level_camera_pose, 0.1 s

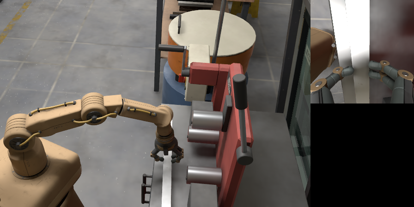R 74 999 802, 13 99 3, 99 -13 -4, 24, tips 0 -22 108, 10 17 109, -10 17 109. Camera 1891, 2 67 74, 100 -3 0
R518750451513599503599487496024t500500500i500500500m500500500

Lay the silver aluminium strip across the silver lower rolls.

R521745447525597501597476495009t500515492i500489494m500488495
